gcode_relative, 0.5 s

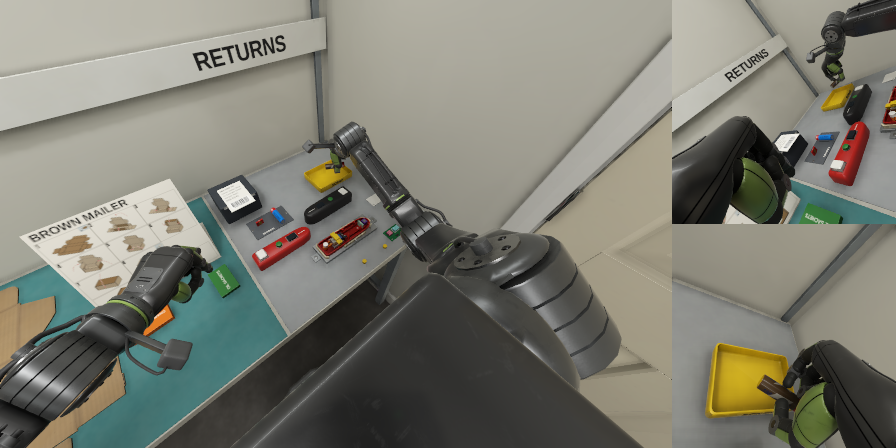R 591 -450 87, 12 -7 -99, 87 -48 13, 6, tips 18 32 107, 18 61 108, 6 44 65, -10 42 58, -22 41 53. L 406 15 180, 34 -35 -88, -63 61 -48, 0, tips 21 -44 80, 17 -47 124, 6 -44 74, -10 -40 66, -22 -38 60. Base. Head -39 52. Camera 82 -48 594, 48 -39 -78, -62 -78 0

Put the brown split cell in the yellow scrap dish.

T1 G91 G1 X59.4 Y-27.9 Z-35.3 A-0.6 B-2.8 C-8.6 S0.0
